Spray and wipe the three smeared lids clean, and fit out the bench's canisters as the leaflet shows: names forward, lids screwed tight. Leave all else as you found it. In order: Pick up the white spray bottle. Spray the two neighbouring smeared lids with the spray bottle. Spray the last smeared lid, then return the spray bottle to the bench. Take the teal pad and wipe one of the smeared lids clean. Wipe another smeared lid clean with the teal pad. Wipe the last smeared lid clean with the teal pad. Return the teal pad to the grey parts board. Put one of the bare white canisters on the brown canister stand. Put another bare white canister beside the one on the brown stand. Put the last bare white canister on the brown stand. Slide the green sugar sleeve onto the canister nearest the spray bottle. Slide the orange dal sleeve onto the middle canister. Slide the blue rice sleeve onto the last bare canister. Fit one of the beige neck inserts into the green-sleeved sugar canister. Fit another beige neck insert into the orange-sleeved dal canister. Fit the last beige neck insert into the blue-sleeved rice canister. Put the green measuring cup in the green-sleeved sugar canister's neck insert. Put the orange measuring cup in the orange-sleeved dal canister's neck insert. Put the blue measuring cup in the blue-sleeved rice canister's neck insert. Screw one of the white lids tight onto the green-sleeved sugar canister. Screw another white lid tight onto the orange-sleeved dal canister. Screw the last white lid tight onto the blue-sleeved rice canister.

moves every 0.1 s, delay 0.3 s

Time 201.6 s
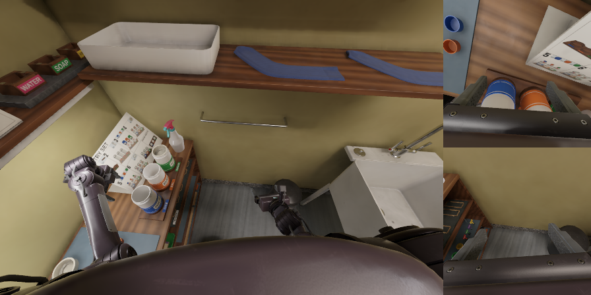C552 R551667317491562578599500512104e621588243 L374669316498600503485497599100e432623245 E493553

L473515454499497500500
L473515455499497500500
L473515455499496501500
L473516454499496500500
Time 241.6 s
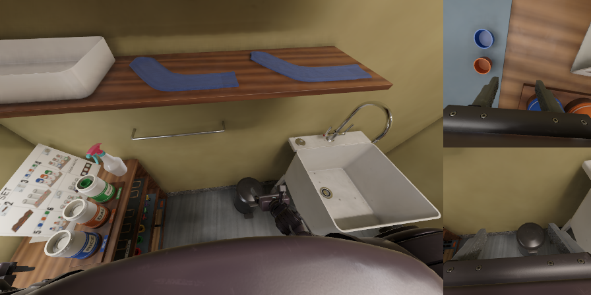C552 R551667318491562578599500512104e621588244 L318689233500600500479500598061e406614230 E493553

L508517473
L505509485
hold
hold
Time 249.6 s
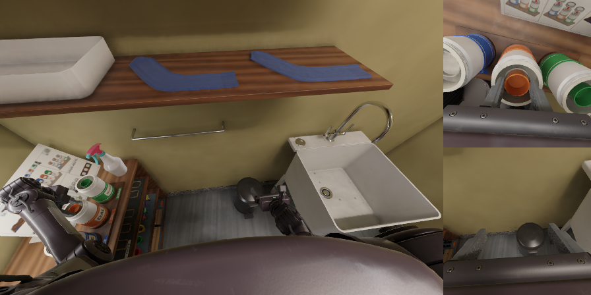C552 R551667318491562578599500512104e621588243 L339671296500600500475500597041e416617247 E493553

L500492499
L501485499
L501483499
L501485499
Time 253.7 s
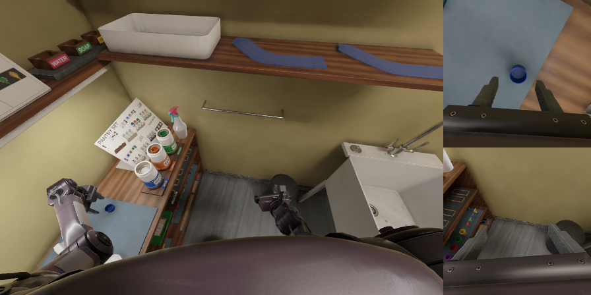C552 R551667317491562578599500512104e621588243 L347696307500600499489501599062e415615253 E493553

hold
hold
hold
hold
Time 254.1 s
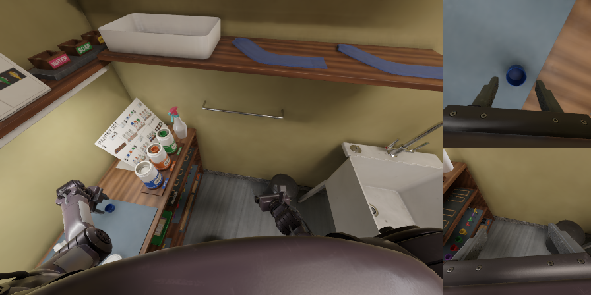C552 R551667317491562578599500512104e621588243 L348701308500600500491500600062e414615254 E493553

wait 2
L501508498
L502516498
L502518499
L501516500
L500510499
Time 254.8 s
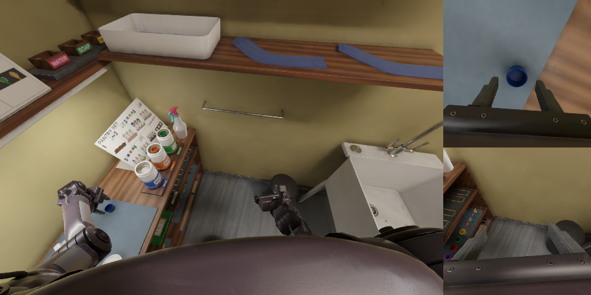C552 R551667317491562578599500512104e621588243 L348702308500600500491500600062e414614254 E493553

hold
hold
L502499499500500500478
hold
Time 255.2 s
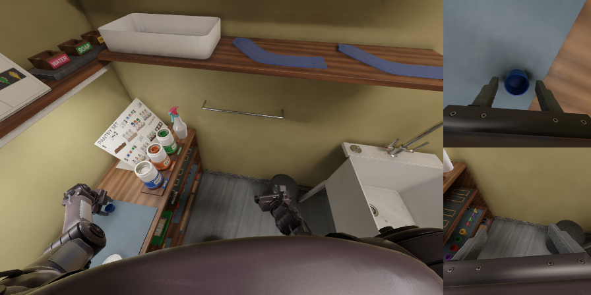C552 R551667317491562578599500512104e621588243 L349709307500600500491500600062e411611257 E493553

hold
L500498499
hold
hold
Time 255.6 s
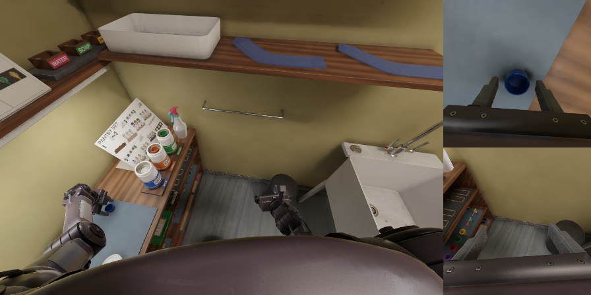C552 R551667317491562578599500512104e621588243 L349709307500600500491500600059e411611257 E493553

hold
hold
hold
hold
L501499499
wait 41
L501485500500501500497
L501469503
L505460512500504500500
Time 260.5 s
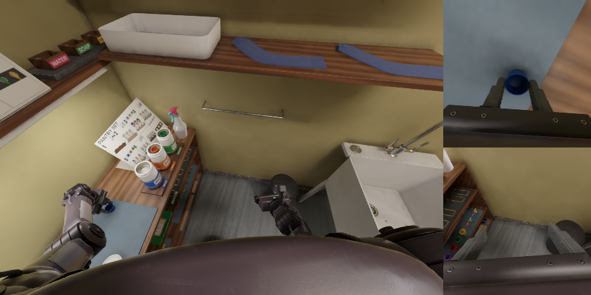C552 R551667317491562578599500512104e621588243 L349709307500600500491500600040e411611257 E493553

L509458522500507500500
L513458527500509500500
L517459528500510500500
L520460528500510500500
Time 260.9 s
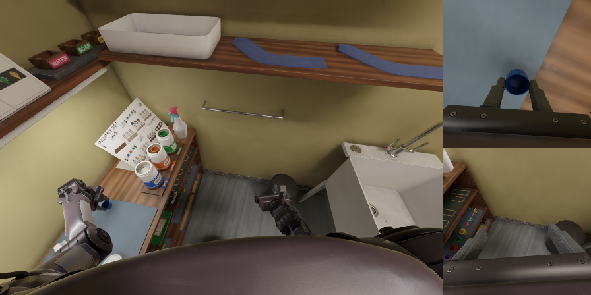C552 R551667317491562578599500512104e622588243 L349701309500600500492500600040e415615254 E493553

L523462528500509500500
L527464527500509499500
L530465525500509499500
L533467524500509500500
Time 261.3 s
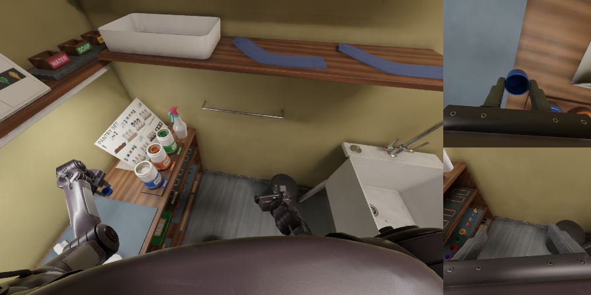C552 R551667317491562578599500512104e621588243 L355683321499600500507500600040e418615256 E493553

L535470524500509500500
L538474523500509500500
L540477521500509500500
L537486517500508499500
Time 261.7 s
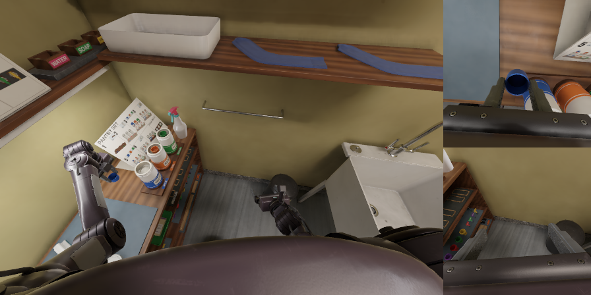C552 R551667317491562578599500512104e621588243 L369665334499600500522500598040e422615260 E493553

L530495513501507499500
L517499506
L505500500500501500500
hold
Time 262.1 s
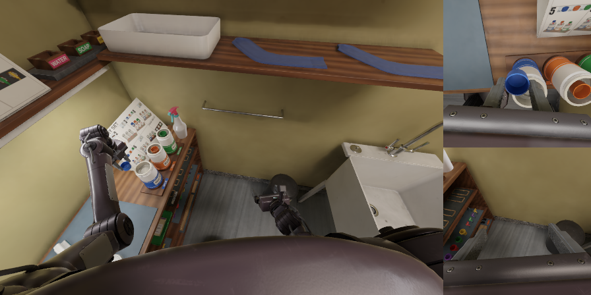C552 R551667317491562578599500511104e621588243 L386656343499600500535501594040e427615264 E493553

hold
hold
L500499499
hold
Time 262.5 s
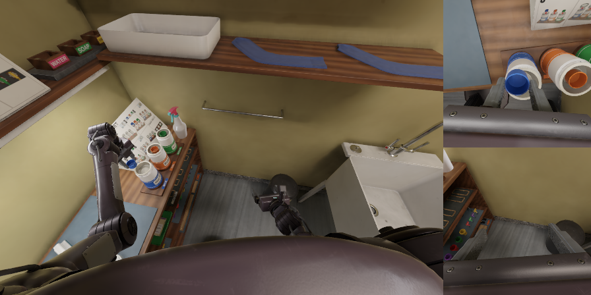C552 R551667317491562578599500512104e621588243 L390656345500600500538500592040e428615264 E493553

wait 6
L499500499
hold
hold
L500499498
hold
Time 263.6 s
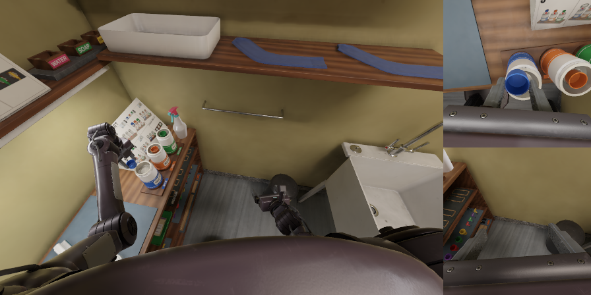C552 R551667317491562578599500512104e621588243 L390656345500600500538500593040e428615264 E493553

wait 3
L512502501
L524504503
L523507502
L515510501
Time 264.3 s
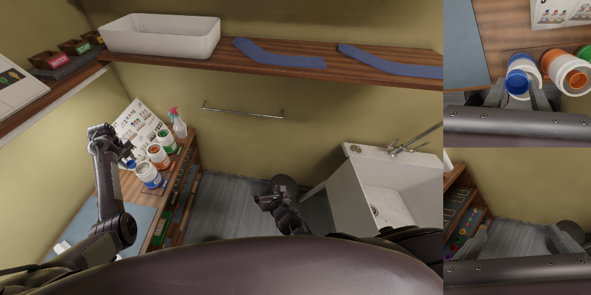C552 R551667317491562578599500512104e621588243 L390656345500600500538500593040e428615264 E493553

L507515500
L501518499
L499518499
L499516499
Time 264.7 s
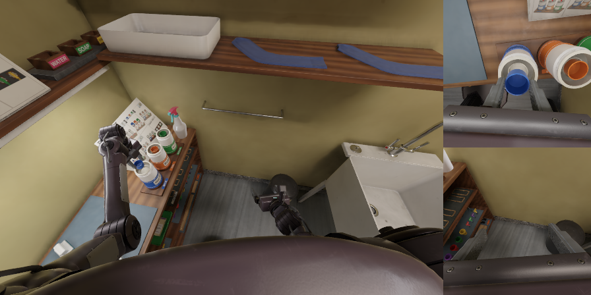C552 R551667317491562578599500512104e621588243 L398659346500600500538500593040e431616262 E493553

L500513499
L500510498
L500505499
L500501499
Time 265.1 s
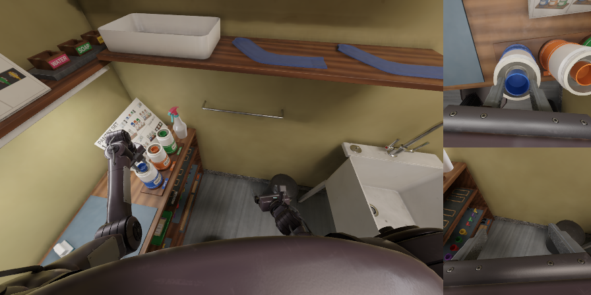C552 R551667317491562578599500512104e621588243 L399667347500600500538500593040e432617262 E493553

hold
hold
L500499499500501500506
hold
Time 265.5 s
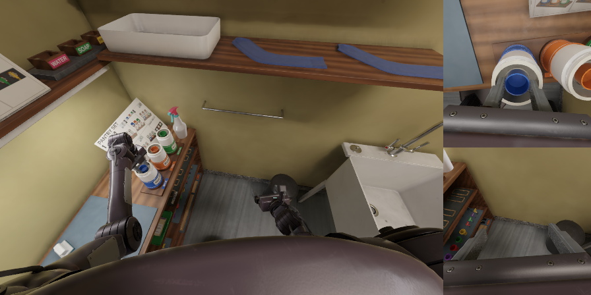C552 R551667317491562578599500512104e621588243 L399670346500600500538500593040e432617262 E493553

hold
hold
hold
hold
hold
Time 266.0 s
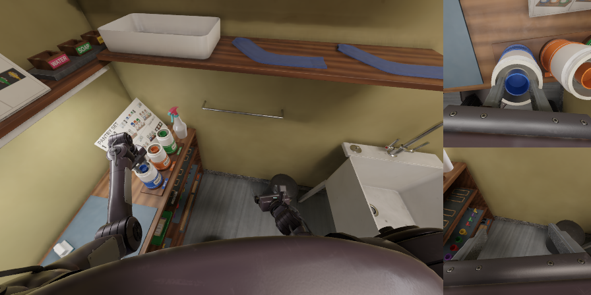C552 R551667317491562578599500512104e621588243 L399670346500600500539500592040e432617262 E493553

hold
L500492499
L501479498501500500500
L508476494504501501540
L521484487509503503540
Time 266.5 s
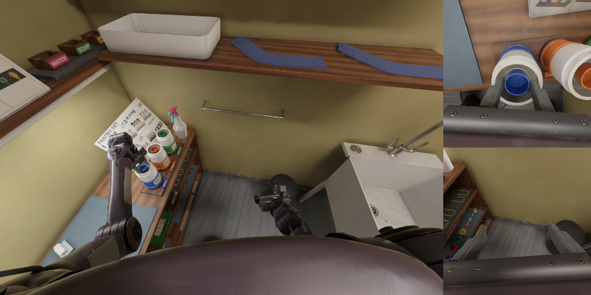C552 R551667317491562578599500512104e621588243 L399670346500600500539500592046e432617262 E493553

L529497477512505505540
L530508467514506505540
L524516460514506505540
L515521456513506506500
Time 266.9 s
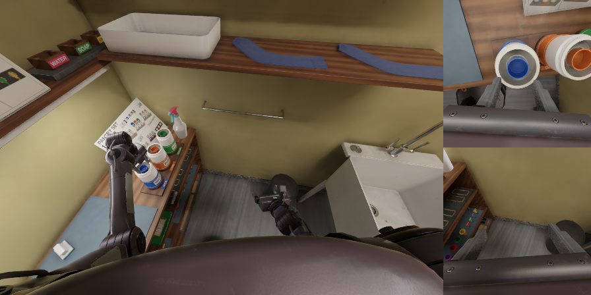C553 R551667317491562578599500511104e621588242 L405662343497599509542493591060e435620255 E493553

L506522454511506506500e512497431
L499522452509506506500
L493522452506506507500
L489522452504505508500
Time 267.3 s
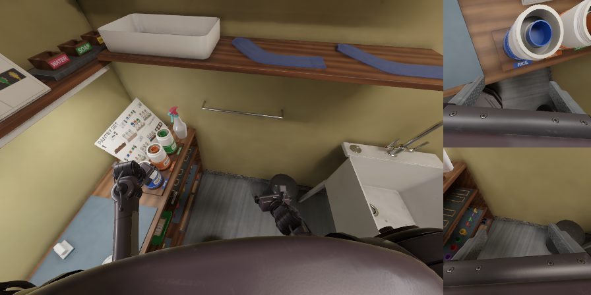C552 R551667317491562578599500512104e621588243 L413670326490595530551479583107e444625227 E493553

L485521451501505508500
L482520451497504508500
L480520451494504507500
L478520451491504506500
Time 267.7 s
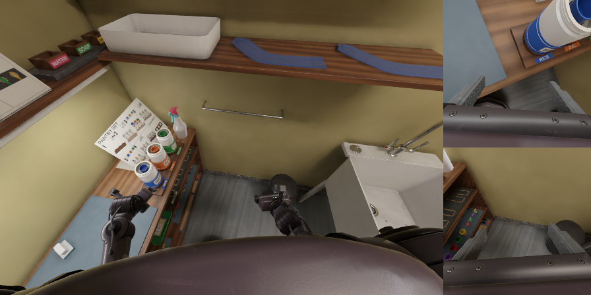C552 R551667318491562578599500512104e621588243 L410679305482590539560479577107e445619200 E493553

L476520450489504504500
L475520451487504501500
L474519452486505498500e497497497
L473518452485505495500e499503504
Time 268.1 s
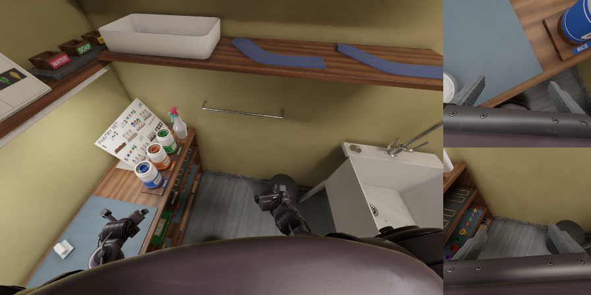C552 R551667318491562578599500512104e621588244 L401688284475592531567493574107e442611186 E493553

L472518453486505492500
L473517454488506489500
L475515458490506488500
L479512465493505488500
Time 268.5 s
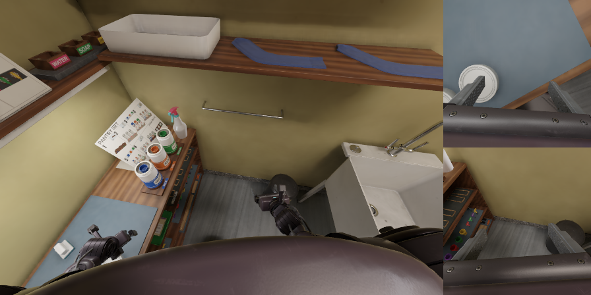C552 R551667318491562578599500512104e621588244 L389696263481597512572505569107e441610184 E493553

L486507477496503491500
L495503490
hold
hold
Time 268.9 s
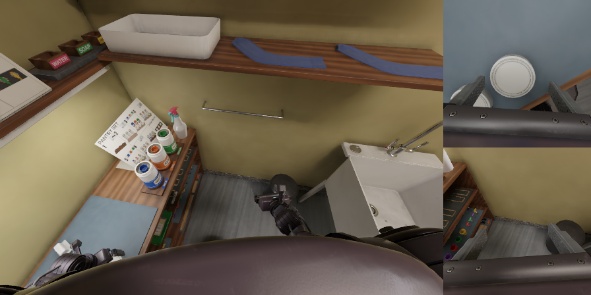C552 R551667318491562578599500512104e621588244 L379703246499600501578501563107e437615193 E493553

hold
hold
L500510500
L500520500
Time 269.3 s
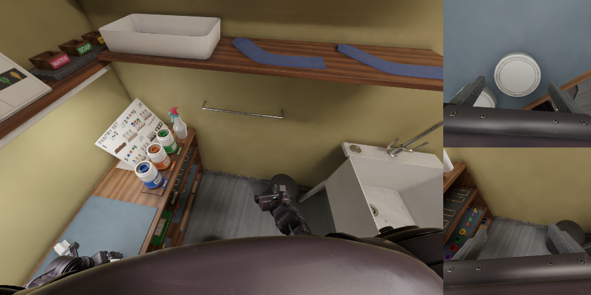C552 R551667318491562578599500512104e621588244 L379703245500600500578500562107e435616195 E493553

L501522499
L500519499
L500511499
hold
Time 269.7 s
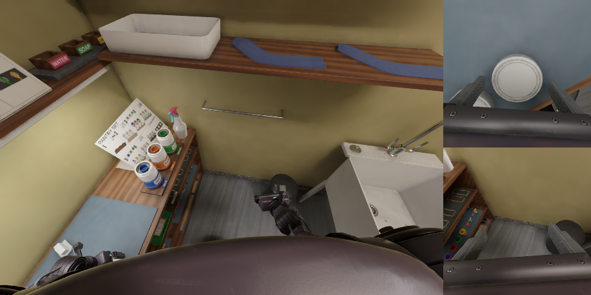C552 R551667318491562578599500512104e621588244 L379709245500600500578500562107e434616195 E493553

hold
L501500499500500500460
L500500499500500500460
L500500499500500500460
hold
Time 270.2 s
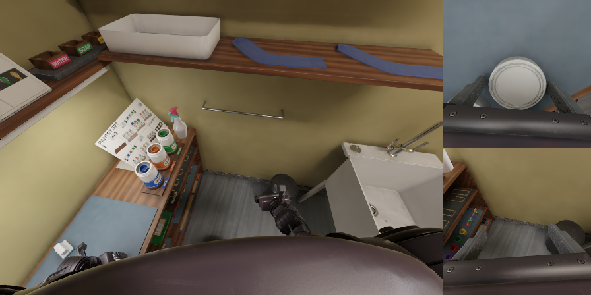C552 R551667318491562578599500512104e621588244 L379713245500600500578500562107e432616195 E493553

hold
L500499500500500500460
L500499500500500500490
L500500500501500500490
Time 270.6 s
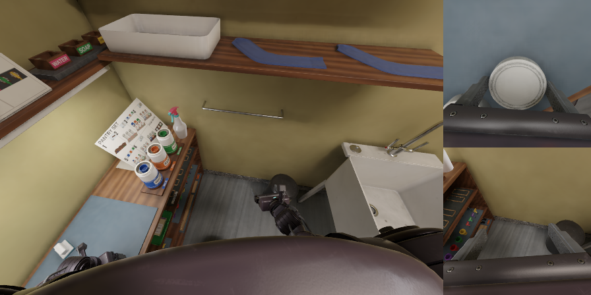C552 R551667318491562578599500512104e621588244 L379713245500600500578500562090e432616195 E493553

L500500499501500500490
L501500498500500500500
hold
hold
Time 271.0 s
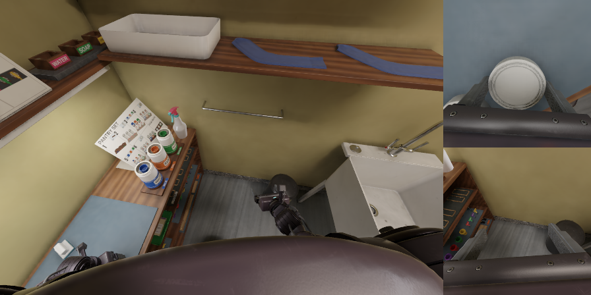C552 R551667318491562578599500512104e621588244 L379713245500600500578500562089e432616195 E493553

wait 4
L500500500
L501500500
hold
hold
L500500500
hold
L500498500
L501486500
R498499500500499500500 L503475503500498500500
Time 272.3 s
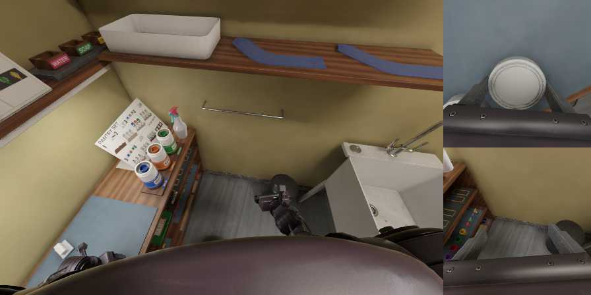C552 R551667318491562578599500512104e621588244 L379713245500600500578500562089e432616195 E493553

R491503504502496500500 L511478514500493500500
R484508508503493501504 L520487528500488500500
R478512511504490501500 L527492538500484500500
R474514513505489501500 L530493543500482500500
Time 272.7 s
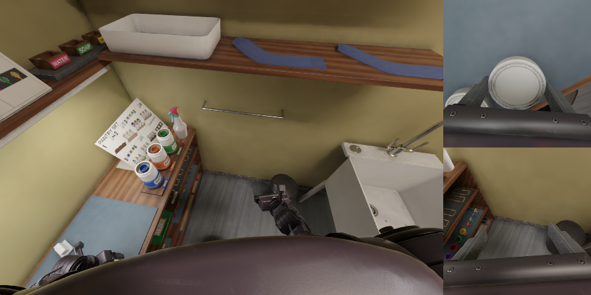C552 R550667319490562578599500513104e621588244 L380706247500600500577500564089e435616195 E493553

R472513514505488502500 L531493545500481500500
R471511513504488502500 L531492545500481500500
R470510511504488502500 L531491544500481500500
R469509511505488502500 L531490543501482500500
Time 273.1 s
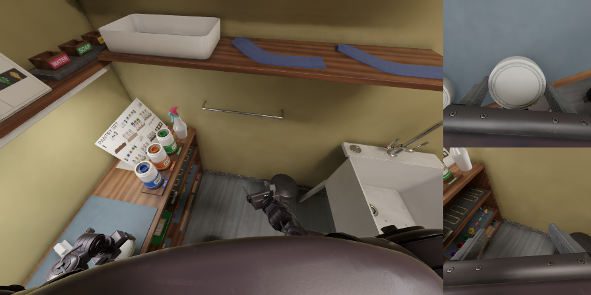C552 R540673324477556580596500527108e617594245 L392702264500600500558500581089e443620202 E493553

R469507511505489502500 L530489543501482500500
R469506511504489502500 L530487543500481500500
R468505511504488502500 L530485542500481499500
R468504511504488503500 L529484543501482500500
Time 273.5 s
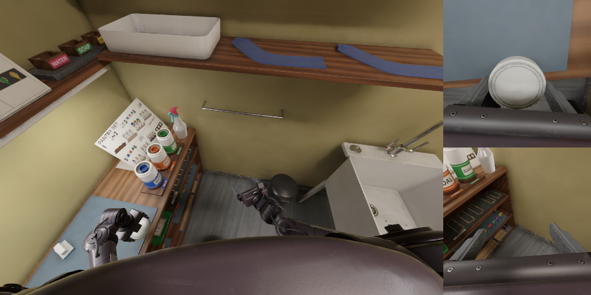C552 R526678330462550578590500544108e611601248 L406698283500600500533500594089e448622209 E493553

R468503511504488503500e486509518 L529482542501482500500
R468502510503489503500e485508519 L528481541500481500500
R468501510503489503500 L528479541500481499500
R468501510504488503500 L528477541500481500500
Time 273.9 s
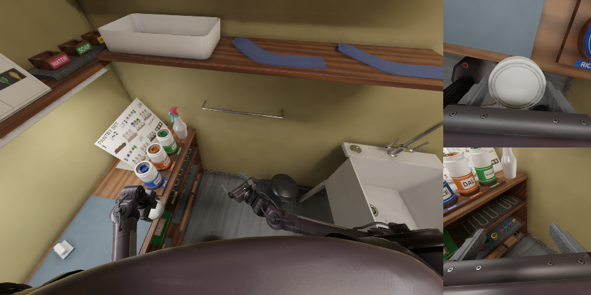C552 R512680335446543573581500559108e605607253 L419692303500600500505500600089e447624217 E493553

R468500510504488503500 L527475540500481500500
R468499510503488504500 L526473539501482500500
R468498509503489504500 L525471538501482500500
R468497509503489504500 L525468537500481500500
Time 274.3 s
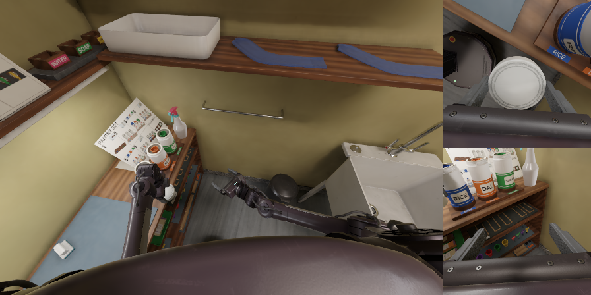C552 R498681340432536564569500573108e597610261 L432682321500600500475500597089e445625229 E493553

R468497509502488504500 L524466536500481499500
R469496509502489504500 L522465534500482499500
R473496507502490503500 L519469529500484500500
R478496505502492502500 L515476522501487500500
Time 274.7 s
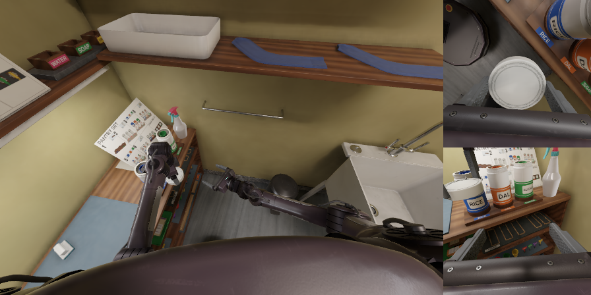C552 R484680344420529553555500583108e588613268 L443669338500600500448500586089e443624245 E493553

R488497503501495502500 L508486512501493500500
R496498499
L500499498500500500500
hold
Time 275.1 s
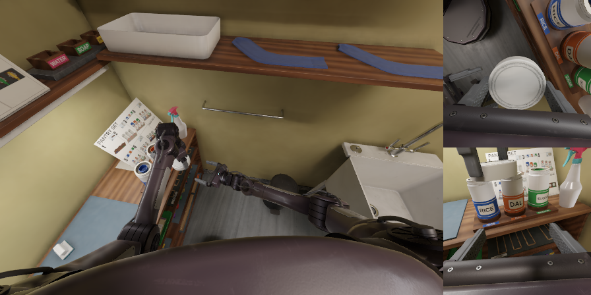C553 R473679347412524542543500590108e578613276 L451658349500600500431500572089e444619259 E493553

hold
hold
R500500500
R500500500 L499499499
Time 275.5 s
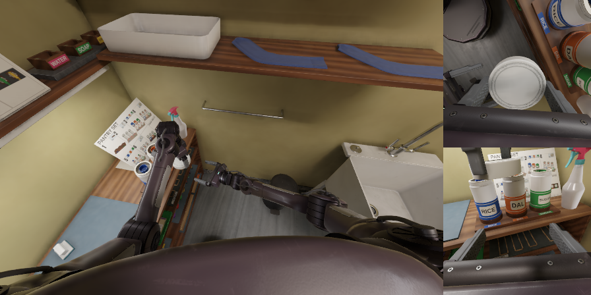C552 R473679348412523541542500591108e577613277 L451657350500600500430500572089e444618261 E493553

hold
hold
hold
B502500501
B506500504
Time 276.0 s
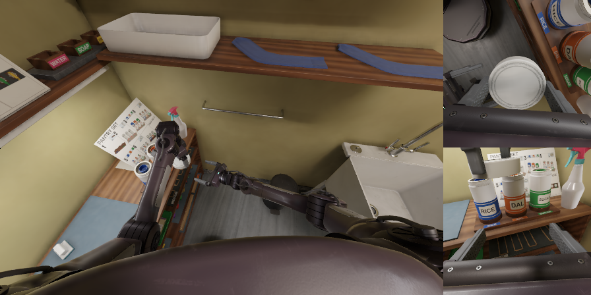C553 R473679348412524541542500591108e577613277 L451657350500600500430500572089e444618261 E493553

B513499508
B521498511
B528498515
B533498518
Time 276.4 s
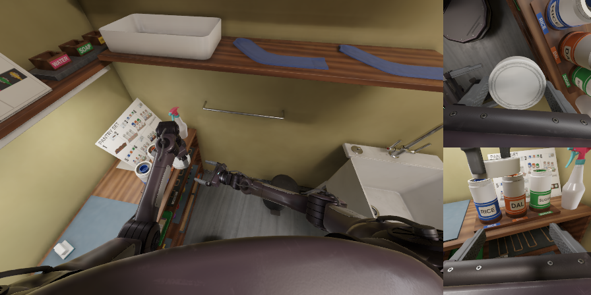C552 R473679348412523541542500591108e577613277 L450657350500600500430500572089e444618261 E493553

R500500500 B538497521
B542497523
B545497525
B547497526
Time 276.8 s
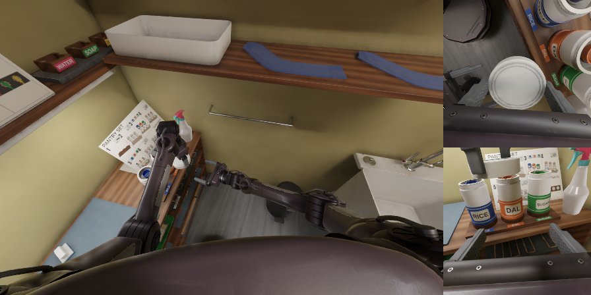C552 R472679349412524541542500591108e577613275 L450657351500600500430500572089e445618260 E493553

B548497527
B548497527
B547497526
B545497525
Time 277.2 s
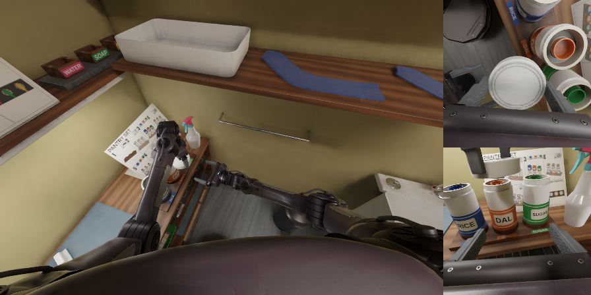C552 R473679348412523541542500591108e577613274 L450657350500600500430500572089e445618259 E493553

B542497523
B537497521
B532498518
B527498515
